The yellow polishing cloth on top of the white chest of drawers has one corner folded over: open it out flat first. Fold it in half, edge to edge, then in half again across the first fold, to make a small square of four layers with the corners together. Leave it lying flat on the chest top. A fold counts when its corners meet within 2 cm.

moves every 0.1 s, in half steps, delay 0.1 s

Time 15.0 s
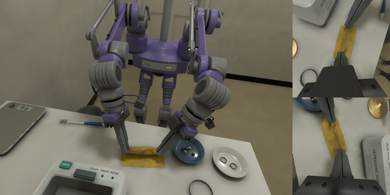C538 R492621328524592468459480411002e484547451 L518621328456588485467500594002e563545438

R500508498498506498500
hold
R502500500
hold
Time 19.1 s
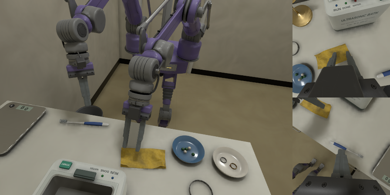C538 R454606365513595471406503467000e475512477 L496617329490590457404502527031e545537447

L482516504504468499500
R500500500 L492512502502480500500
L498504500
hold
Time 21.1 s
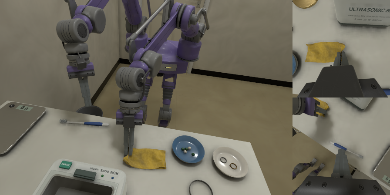C538 R456606364513595472406503467000e475513476 L494626331499590456400498499003e542542446

R578506437498502498500 L533462499500500535500
R582508435 L537470500502500534500
R583510432 L541476499502500534500
R585512432 L545482498502500534500
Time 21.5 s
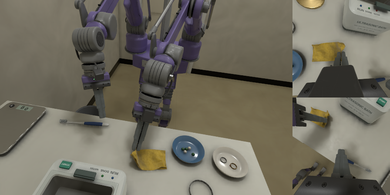C538 R472607351513595471405503468000e480520468 L501618330476587457404473499003e552531448

R583516432498500498500 L547488498502500534500
R578520435 L549494499502502534500
R571522441 L547502500502502534500
R557528454496500499500 L545512498502500534500
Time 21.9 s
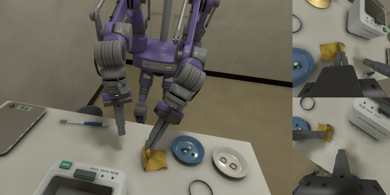C538 R490611336513594470405503468000e486533457 L511615330455579458414450498003e561527449

R540532468 L540522497502500534500
R521520485 L533532499500500535500
R505506495 L520536500501500533500
L510524500500500520500
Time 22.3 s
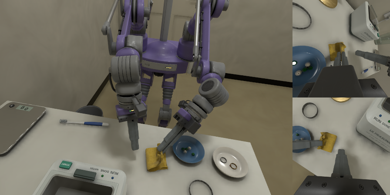C538 R499616329514594469405503468000e490543452 L520620329436564458430429498003e569530445

hold
hold
hold
hold
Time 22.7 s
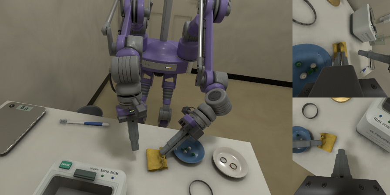C538 R499616329514594468405503468000e490543452 L521623329431558458436423498003e571534443

R500502500 L500500500
L500500500500500502510
R500500500 L500498500
R522504499 L514490497
R561514499 L537478492
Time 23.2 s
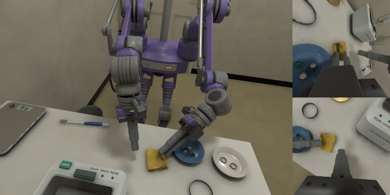C538 R499616329514594468405503468000e490543452 L521622329430558458437423498013e571534443

R578528501 L545472492499504496500
R564544500 L536472498496508493500
R535546500 L528472506491512488540
R512534499 L528470514488518482540
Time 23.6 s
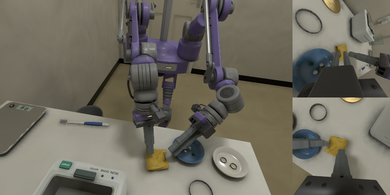C538 R512622329514594468405503468000e495546451 L529617328431559459435424501013e574532444

R506518501500500500510 L531470520487522480540
R507506503500500500509 L534474523487524478540
R509504504500500500514 L533476527487524478540
R509504502 L531478530487524478526
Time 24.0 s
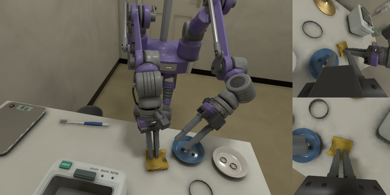C538 R515627329514594468405503468008e496547450 L536611332434566464426435518044e576526448

R511502502502500500517 L532482532487524478500
R509504502 L534484533485524479500
R507504503500500500509 L532484534485524481500
R509504504 L531484536487524478500
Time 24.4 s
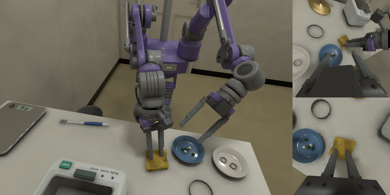C538 R517627330514594469405503468025e497547451 L543606339439572468422451538070e577519453

R506504501500500502500 L529486537487522478500
R504504501499500504500 L526488535487522478500
R502504500499500504500 L526490533487524478500
R502504500 L525490531487524478500
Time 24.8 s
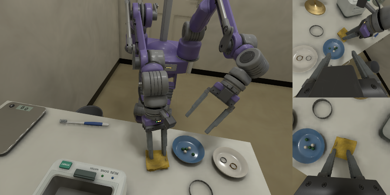C538 R518627330512594468405501468034e498546451 L549603347446578470424468556070e578513460

L523492528487522478500
L518494525487522478500
L515494521487524478500
L515496519487524478500
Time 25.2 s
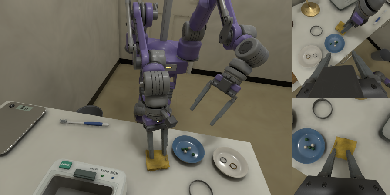C538 R518627330511594468405500468034e498546451 L554601354454584471431487571070e577508466

L511498512490518484500
hold
L500500500
L500500500500500500500
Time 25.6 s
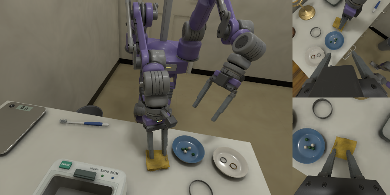C538 R518627330511594467405500468034e498546451 L556601357460587470440500580070e577506469

hold
R498492502
R498466509
R493444522500500500540
R484434540500500500540
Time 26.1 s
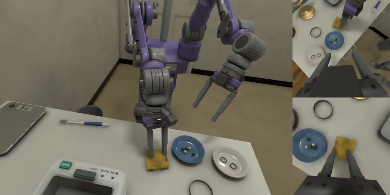C538 R518624331511594468405500468034e498543452 L556601357460587470440500580070e577505470

R478436558500500500540
R475444569500500500539
R472454576
R469462581
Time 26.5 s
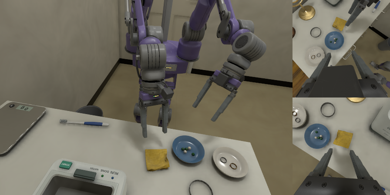C538 R514610342511594467405500468065e495525463 L556600357460587470440500580070e577505470

R469468581
R472474576
R478480564
R481486551
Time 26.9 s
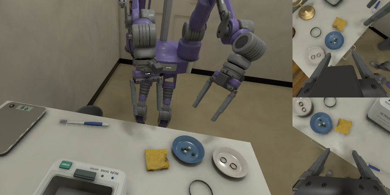C538 R507603360511594467405500468075e492510478 L556600357460587470440500580070e577505470

R487492534
R495498515
R498500502
hold
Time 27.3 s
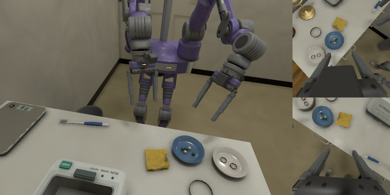C538 R505601368511594467405500468075e491505484 L556600357460587470440500580070e577505470

hold
hold
L476506483502498498460
L449514464505496493460
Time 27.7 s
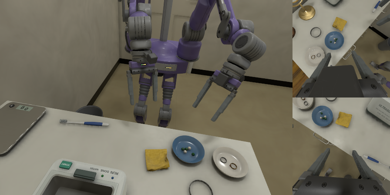C538 R504601368511594468405500468075e490505484 L556600357460587470440500580070e577505470

L432518452506496492460
L427520447505496493460
L424524445505496493460
L424526445505496493461
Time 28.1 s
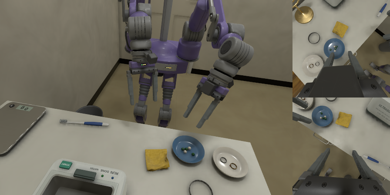C538 R504601367511594468405500468075e491505484 L545603349464589472438500579046e572512461

L424530445505496493500
L427534447505496493500
L434538453505496493500
L442542460505494493500
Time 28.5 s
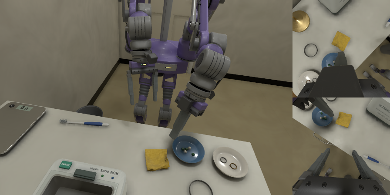C538 R504601368511594468405500468075e491505484 L528610337470592475436500577000e564526449

L459544470505494493500
L475542481505496493500
L490526492
hold
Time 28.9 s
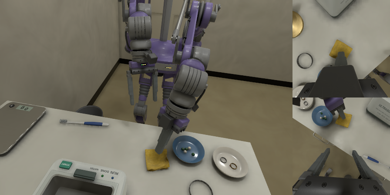C538 R504601367511594468405500468075e491505484 L517620329477595478433501574000e558541441

hold
hold
L500518500
L500534500
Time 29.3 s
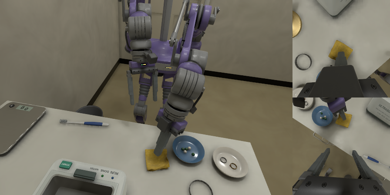C538 R504601368511594468405500468075e490505484 L517621329478595478433501574000e557542441

L500534500
L500522498500500500510
L503510495
L506506492500500500519
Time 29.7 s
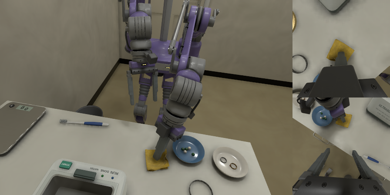C538 R504601368511594468405500468075e490505484 L517627328478595478433501574000e557544440

L506506492
L506506492500500500510
L508506490
L508506490502500500511
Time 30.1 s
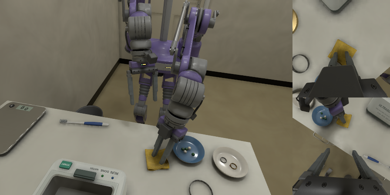C538 R504601368511594467405500468075e490505484 L518627327477595478433501574027e558545439

L508506490
L508506490500500498510
L510506490
L508506490500500500500
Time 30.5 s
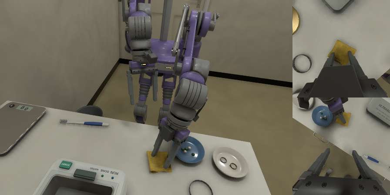C538 R504601368511594467405500468075e490505484 L520627326478595479433501574046e558548438

L506506492
hold
hold
L502504498
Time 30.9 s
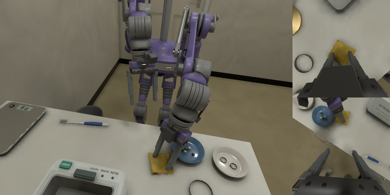C538 R504601368511594467405500468075e490505484 L520627324478595478433501574046e558549437

L502492498
L502478498
L502466498
L500462500
L500474500
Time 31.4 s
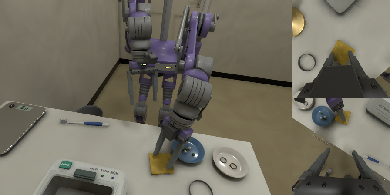C538 R504601367511594468405500468075e490505484 L521623324478595479433501574047e559548438

hold
hold
L500500500
L503496503500500500528
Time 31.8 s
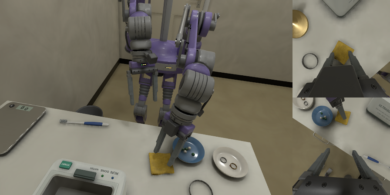C538 R504601367511594468405500468075e490505484 L521619324478595479433501574047e559547438

L511478514498500502500
L525458527
L540448542497502503500
R500500502 L551450552497502505500
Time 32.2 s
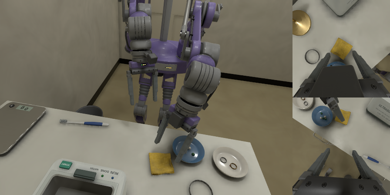C538 R504601367511594468405500468075e490505484 L524613328477595478433501574075e560539441

L560458556
L565464559499502504500
L565468559497502505500
L565470559
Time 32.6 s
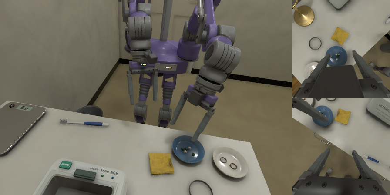C538 R504601368511594468405500468075e491505484 L538604341473593476434500575075e567520453

L560476556498500502500
L555480551499502504500
L546486541499502504500
L536490531498502502500
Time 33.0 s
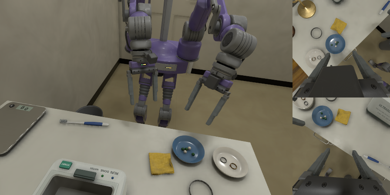C538 R504601368511594468405500468075e491505484 L550599352470592474435500576075e573509465

L520494516
L505498505500500500500
hold
hold
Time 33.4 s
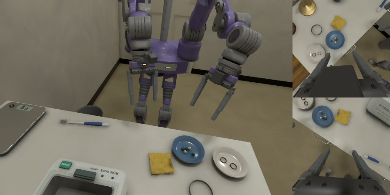C538 R504601368511594468405500468075e491505484 L554598356469591473435500576075e575506469

hold
hold
hold
hold
